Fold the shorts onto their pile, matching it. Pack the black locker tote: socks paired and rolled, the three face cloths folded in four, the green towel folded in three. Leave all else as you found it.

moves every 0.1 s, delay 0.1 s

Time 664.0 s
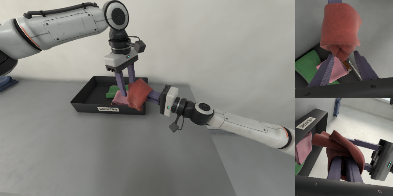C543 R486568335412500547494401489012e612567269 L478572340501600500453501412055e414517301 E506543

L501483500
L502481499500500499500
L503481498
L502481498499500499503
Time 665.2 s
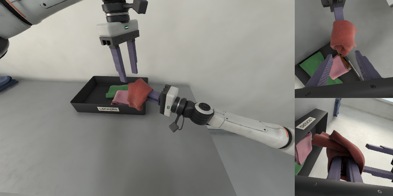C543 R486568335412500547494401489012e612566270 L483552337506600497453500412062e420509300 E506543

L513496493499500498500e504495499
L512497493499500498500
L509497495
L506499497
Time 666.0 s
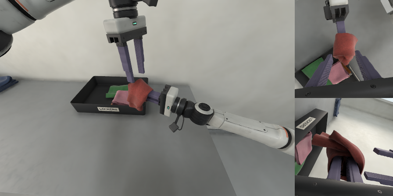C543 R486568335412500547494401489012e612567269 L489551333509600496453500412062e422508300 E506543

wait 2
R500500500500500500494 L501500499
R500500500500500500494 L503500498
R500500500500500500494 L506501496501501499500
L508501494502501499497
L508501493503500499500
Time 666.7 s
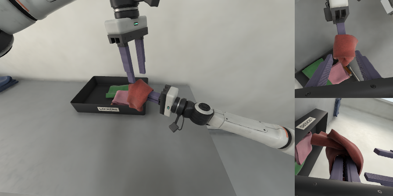C543 R486568335412500547494401489005e612567269 L491551332510599497452502412062e422508300 E506543

L511501492503500499500
L512502491503500499500
L513502490503500499500
L513502491503500499497
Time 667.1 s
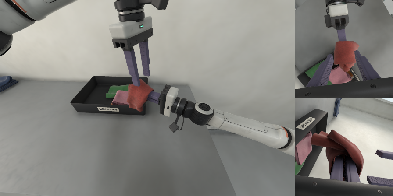C543 R486568335412500547494401489005e612567269 L496552328511599502453507412059e423507300 E506543

L512503492503500500495
L512503492503500500500
L512503492502500499500
L510503494502500499500e503496499
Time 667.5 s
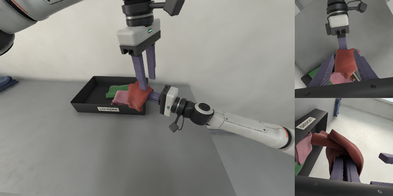C543 R486568335412500547494401489005e612567269 L501553325511599507453511413054e425506300 E506543

L508504496501500500495
L507506497501500500500
L507509499501500500495
L506511499
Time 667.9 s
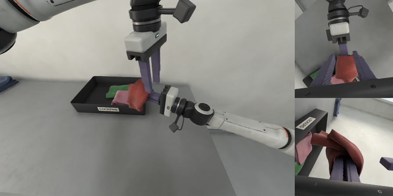C543 R486568335412500547494401489005e612567269 L505555323511599509453513413044e427506300 E506543

L505513499500500501500
L505514499
L504514500
L502514500
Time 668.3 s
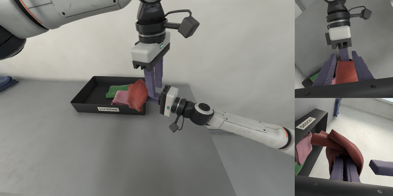C543 R486568335412500547494401489005e612567269 L507560323510599509453513413044e428508301 E506543

L502515500500500500497
L502515501
L502516502
L501516502e500504501
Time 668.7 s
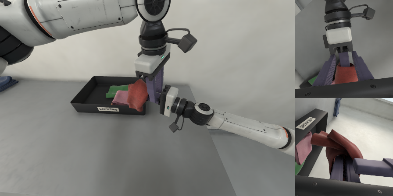C543 R486568335412500547494401489005e612567269 L508568323510599509453513413044e429512303 E506543

L501515501
L501513501
L501511502
L500508502
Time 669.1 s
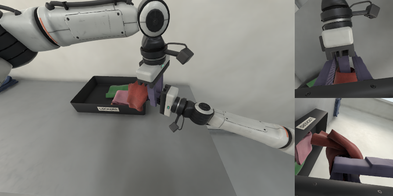C543 R486568335412500547494401489005e612566270 L509574324510599509453513413041e429514303 E506543

L500505501
L500503500
hold
hold
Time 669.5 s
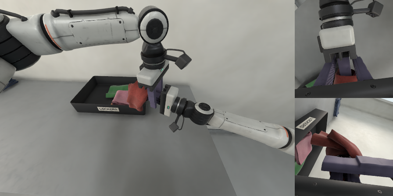C543 R486568335412500547494401489005e612566270 L509576324510599509453513413041e429514304 E506543

L500499500500500500496
hold
hold
hold
L500500500500500500494
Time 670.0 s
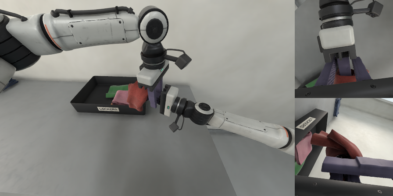C543 R486568335412500547494401489005e612566270 L509576324510599509453513413037e428514304 E506543

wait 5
L500500500500500500495
hold
hold
hold
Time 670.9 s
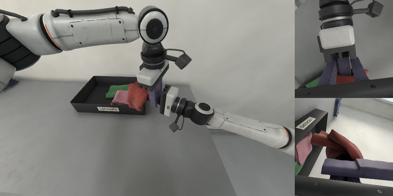C543 R486568335412500547494401489005e612566270 L509576324510599509453513413031e429514304 E506543

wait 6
L499500501
L497500502
L496500502
L495500503
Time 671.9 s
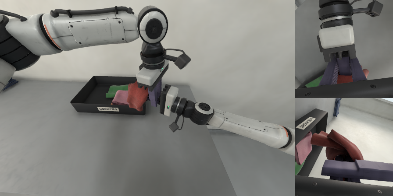C543 R485568335412500547494401489005e612566270 L508576325510599509453513413026e428514304 E506543

L495500503
L495500503
L495500503
L494500503
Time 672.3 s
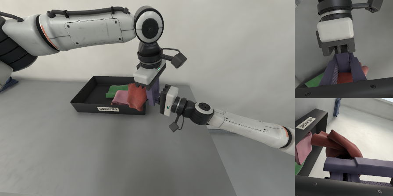C543 R486568335412500547494401489005e612566270 L506576326510599509453513413026e426515303 E506543

L494500504
L494500504
L494500503
L495500503
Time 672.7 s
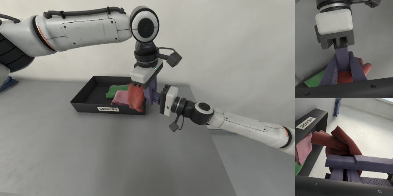C543 R485568335412500547494401489005e612566270 L503576327510599509453513413026e424515303 E506543

L495500503
L496500503
L497500502
L497500501
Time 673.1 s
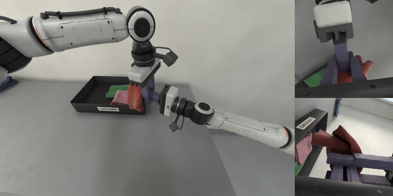C543 R485568335412500547494401489005e612566270 L502576328510599509453513413026e422516303 E506543

L498500501
hold
hold
hold
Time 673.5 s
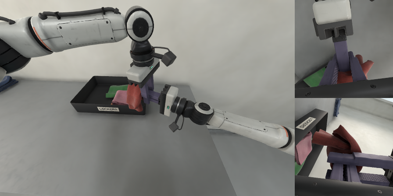C543 R485568335412500547494401489005e612566270 L501576328510599509453513413026e422516303 E506543

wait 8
R500500500501500500508
hold
hold
hold
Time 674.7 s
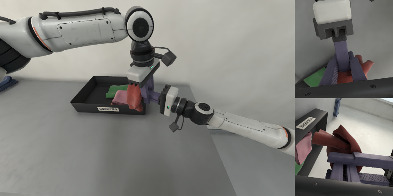C543 R485568335412500547494401488005e612567270 L501576328510599509453513413026e422516303 E506543

hold
hold
hold
hold
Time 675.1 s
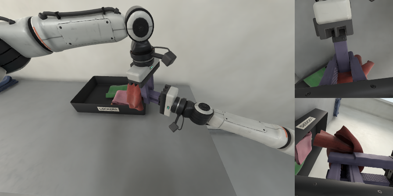C543 R485568335412500547494401488012e612567269 L501576328510599509453513413026e422516303 E506543

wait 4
L499500501
L498500501
L496501502
R501500499 L495501503
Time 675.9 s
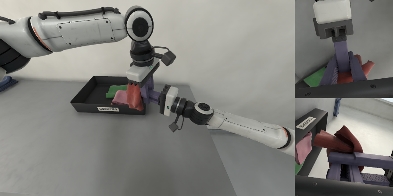C543 R485568335412500547494401488012e612567270 L501576328510599509453513413026e422516303 E506543

L495500503
L494500504
L494500504
L494500504
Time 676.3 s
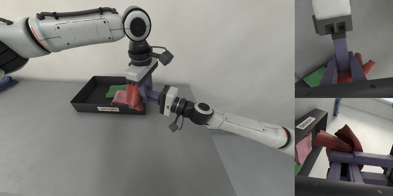C543 R485568335412500547494401488012e612567270 L499576329510599509453513413026e421516303 E506543

L494500504
L494500504
R501500499500500500500 L496500503
L497500502
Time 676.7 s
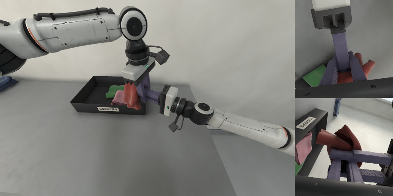C543 R485568335412500547494401488013e612567270 L497576330510599509453513413026e419517302 E506543

L498500501
hold
L499500501
R501500499500500500494
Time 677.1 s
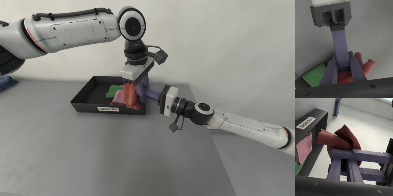C543 R486568335412500547494401488013e612567270 L496576331510599509453513413026e418517302 E506543

R500500500500500500494
R500500500500500500494
hold
hold
hold
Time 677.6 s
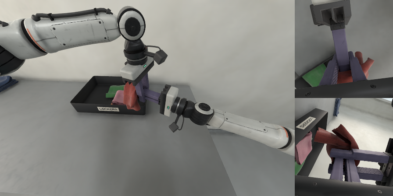C543 R486568335412500547494401488005e612567270 L496576331510599509453513413026e418517302 E506543

hold
hold
hold
hold
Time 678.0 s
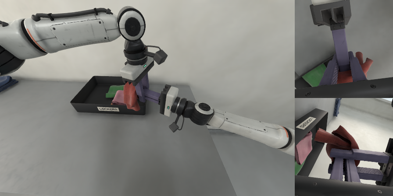C543 R486568335412500547494401488005e612567270 L496576331510599509453513413026e418517302 E506543

hold
hold
hold
hold
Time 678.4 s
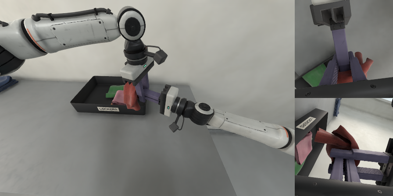C543 R486568335412500547494401488005e612567270 L496576331510599509453513413026e418517302 E506543

hold
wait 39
L501500500500500500504
L502499499500500500511
L502499499
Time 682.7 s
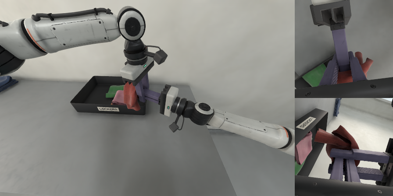C543 R486568335412500547494401488005e612567270 L496576331510599509453513413026e418517302 E506543

L503499499500500500519e502495499
L502499499
L501498498500500500506
L500496498
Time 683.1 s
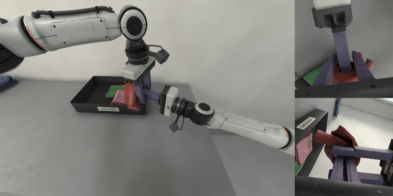C543 R486568335412500547494401488005e612567270 L497575330510599509453513413045e419515302 E506543

L500494498500500500507
L500490498
L499487497500500500507
L499484497
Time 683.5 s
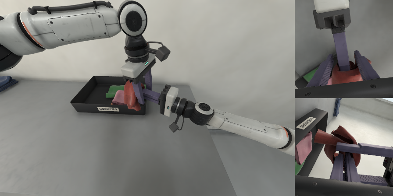C543 R486568335412500547494401488005e612567269 L497572329510599509453513413058e419514302 E506543

L498482497500500501506
L498481497
L499481497500500500507
L498482498
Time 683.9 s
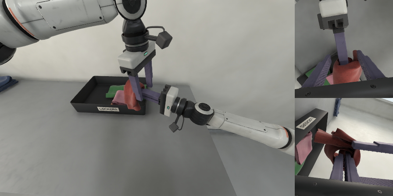C543 R486568335412500547494401488005e612567269 L497563328510599509453513413078e419510300 E506543

L497483498500500500507
L498485499
L498488500500500500507
L497490501499500501500e501493497
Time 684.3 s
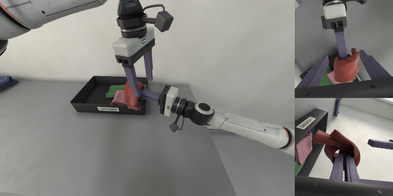C543 R486568335412500547494401488005e612567270 L496556327510599509453513413092e419508299 E506543

L494491502498500501508
L492492504496500501500
L491493506495500502507
L490495507494500502500
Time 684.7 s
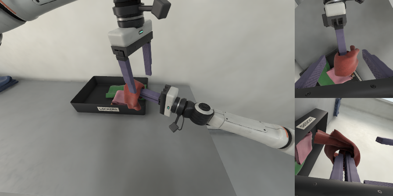C543 R486568335412500547494401488005e612567270 L493553328509599506453510412100e420506299 E506543

L489495507495500502505
L488496507496500502500
L489498507497500501500
L489501507
